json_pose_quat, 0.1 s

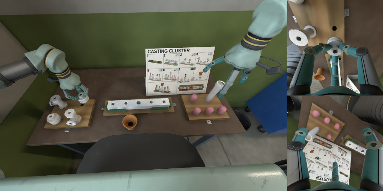R 400 -338 293, 0 0 -100, 0 100 0, 142, tips 0 -82 147, 71 41 147, -71 41 147. L 483 332 129, 1 0 -100, 91 41 0, 27, tips 0 22 146, 18 -10 146, -18 -11 146. Base. Head -3 53. Camera 99 -2 612, 60 -3 -80, -5 -100 0
{"right": {"position": [0.400, -0.338, 0.293], "rotation": [0.000, 0.000, -1.000, -0.001], "gripper": 0.142, "thumb": [0.000, -0.082, 0.147], "index": [0.071, 0.041, 0.147], "middle": [-0.071, 0.041, 0.147]}, "left": {"position": [0.483, 0.332, 0.129], "rotation": [0.003, 0.541, 0.841, 0.000], "gripper": 0.027, "thumb": [0.000, 0.022, 0.146], "index": [0.018, -0.010, 0.146], "middle": [-0.018, -0.011, 0.146]}, "base": [0.000, 0.000, 0.000], "head": [-0.046, 0.923]}

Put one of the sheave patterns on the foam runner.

{"left": {"position": [0.481, 0.257, 0.142], "rotation": [0.002, 0.541, 0.841, -0.001], "gripper": 0.011, "thumb": [0.000, 0.019, 0.145], "index": [0.014, -0.008, 0.145], "middle": [-0.014, -0.008, 0.145]}, "head": [-0.045, 0.923]}
